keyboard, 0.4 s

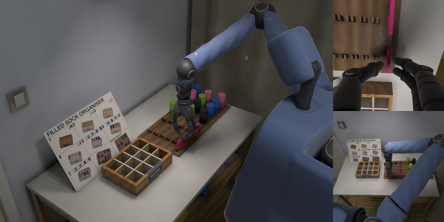R 82 1083 1408, 1 100 -1, 81 -1 -58, 24, tips 0 -24 177, 15 22 178, -15 23 178. Base. Camera 1960, 0 56 83, 100 0 0

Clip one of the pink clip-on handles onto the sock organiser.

> f9 w1
